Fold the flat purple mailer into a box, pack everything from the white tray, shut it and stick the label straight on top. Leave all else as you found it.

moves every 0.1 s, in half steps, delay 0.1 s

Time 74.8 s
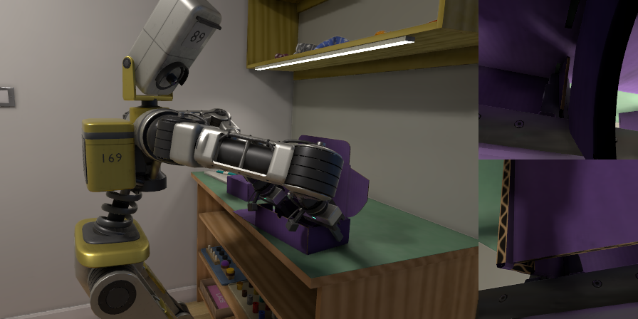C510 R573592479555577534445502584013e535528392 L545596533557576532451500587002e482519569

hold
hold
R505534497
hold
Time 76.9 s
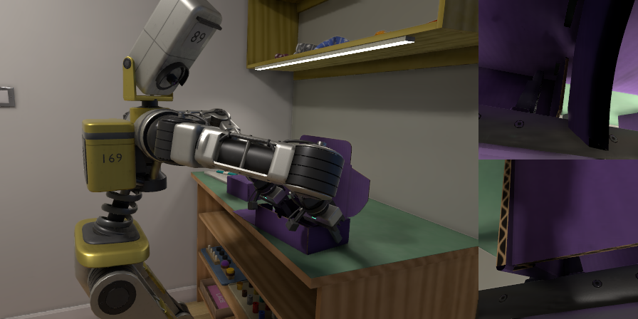C510 R572594479551579534444500583012e536528393 L545596533554579531450500587040e481519570

L472420484485492524500e486444511
R504516501503502494500 L460404488482492531500e476434518
R504516501503502494497 L439422521478494539500
L419454560476498542460
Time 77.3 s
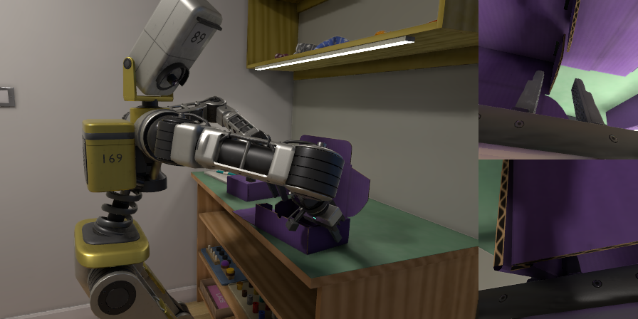C510 R573593479552578534445500583009e535528392 L537578531536590523446500584040e478508573

L413490583476498540500
L415520589479500535500
L428552590484500530500e428530555
L441574582489500524500e446534538
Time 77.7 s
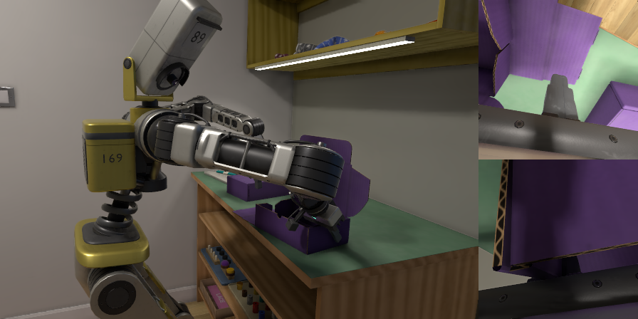C510 R573593479552578534445500584009e535528393 L518577549510599507446499584000e461508589

L459566565495498517500
L473548546498498510500
L488526522
L497510507502500502500
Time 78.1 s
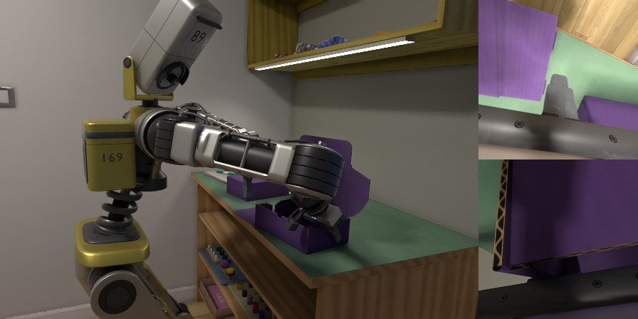C510 R573593479552578534445500584009e535528393 L510590562499600503445497584000e451514595

hold
L502500498
hold
hold
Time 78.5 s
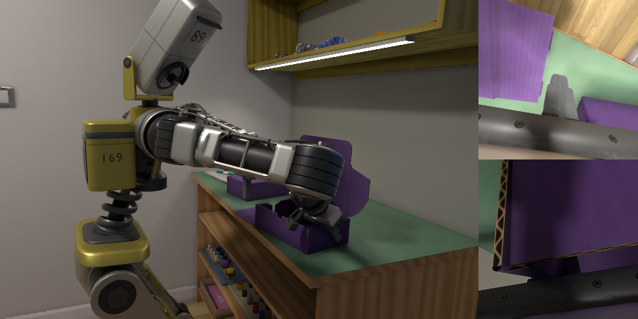C510 R573593479552578534445500584009e536528393 L509590562498600503445496584000e451515596

L503522496
L505544495
L505548495
L505538493
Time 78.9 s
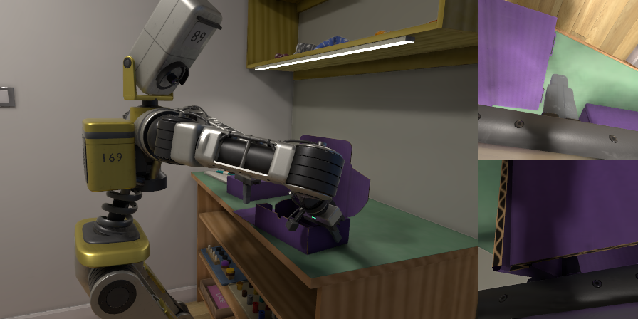C510 R573593479552578534445500584009e536528393 L510596561498600503445496584000e452517595

L509520487
L511506484
L511504486
L508502491496502499500
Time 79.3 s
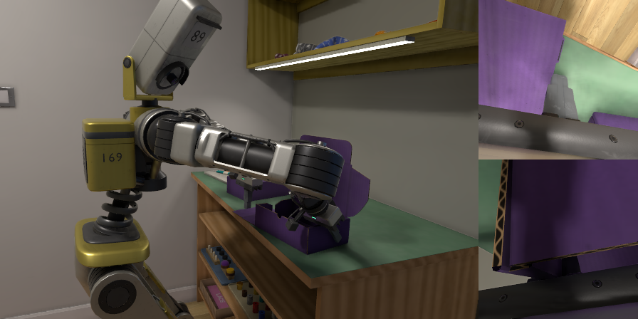C510 R573593479552578534445500584009e536528393 L511599559498600504445495583000e455520594

Re498510498 L508488491494502497500e495490503
L508470491491500494500e487480506
Re498506500 L509452485487500491500e476482508
L512446480484500489500e475486512
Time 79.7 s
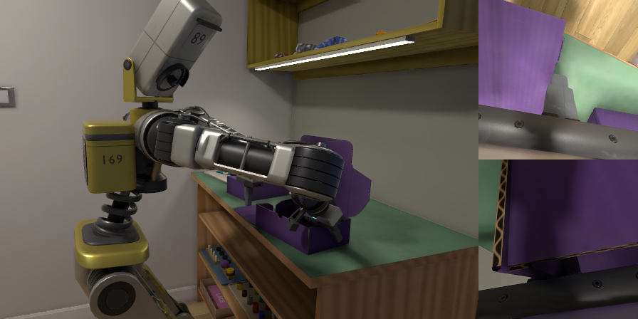C510 R573593479552578534445501584009e535529392 L512595559500600500445500584000e454518594

L518448473480500488500
L523456466480500488500
L526468460482502488500
L528482459485502491500
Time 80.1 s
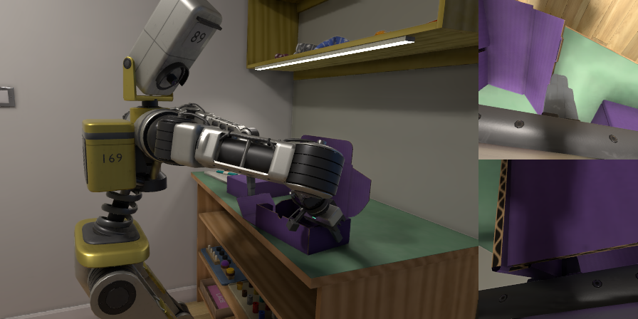C510 R573593479552578534445501584009e536528393 L515584553508599488446515583000e450515596

L528500459489500494500
L526518462491500494500
L517532475
L511536488498500500510
